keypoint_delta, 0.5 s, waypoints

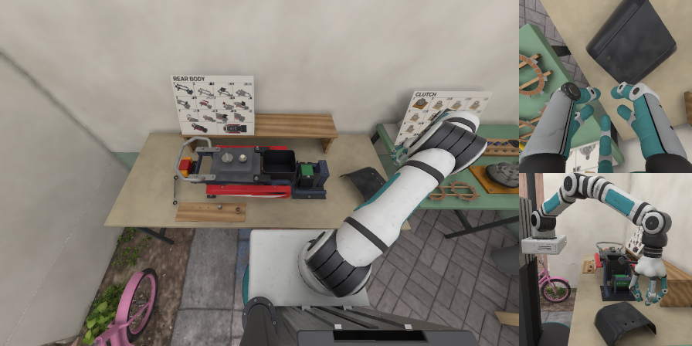R 703 690 515, 0 100 -1, -17 1 98, 39, tips 0 -26 146, 26 -9 147, 17 23 147, -17 23 147, -27 -9 147. Base. Head 0 57. Camera 906, 0 84 54, 100 0 0

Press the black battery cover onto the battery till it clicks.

R407486511500500525500499478t500511498i486505496m491488496r509488496l515505496 B500500500
